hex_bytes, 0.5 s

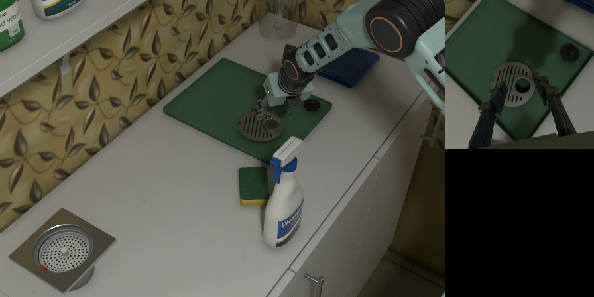R 117 1007 1156, -15 87 47, 96 1 29, 56. Base. Camera 1078, -1 70 71, 100 1 0

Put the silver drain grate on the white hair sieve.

75681E9417F280181998A800800800
